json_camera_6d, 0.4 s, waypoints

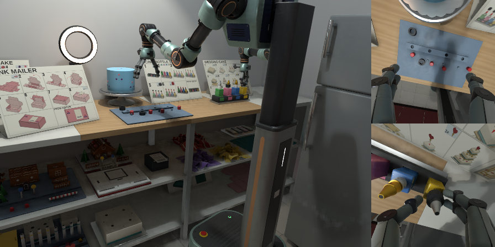R 420 -291 1996, 2 95 32, 51 -29 81, 39, tips 0 -29 145, 12 27 147, -12 27 147. L -212 -269 1520, -6 95 32, 72 -18 66, 126, tips 0 75 145, 12 -74 147, -12 -74 147. Base. Camera 466, 6 -95 -32
{"right": {"position": [0.420, -0.291, 1.996], "rotation": [-0.862, -0.147, 0.485, 0.506, -0.291, 0.812], "gripper": 0.039, "thumb": [0.000, -0.029, 0.145], "index": [0.012, 0.027, 0.147], "middle": [-0.012, 0.027, 0.147]}, "left": {"position": [-0.212, -0.269, 1.520], "rotation": [-0.687, -0.270, 0.675, 0.725, -0.181, 0.665], "gripper": 0.126, "thumb": [0.000, 0.075, 0.145], "index": [0.012, -0.074, 0.147], "middle": [-0.012, -0.074, 0.147]}, "base": [0.000, 0.000, 0.000]}

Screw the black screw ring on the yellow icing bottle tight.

{"right": {"position": [0.421, -0.291, 1.996], "rotation": [-0.862, -0.147, 0.486, 0.507, -0.290, 0.812], "gripper": 0.024, "thumb": [0.000, -0.022, 0.146], "index": [0.012, 0.019, 0.147], "middle": [-0.012, 0.019, 0.147]}, "left": {"position": [-0.212, -0.269, 1.519], "rotation": [-0.686, -0.269, 0.675, 0.725, -0.182, 0.664], "gripper": 0.126, "thumb": [0.000, 0.075, 0.145], "index": [0.012, -0.074, 0.147], "middle": [-0.012, -0.074, 0.147]}, "base": [0.000, 0.000, 0.000]}
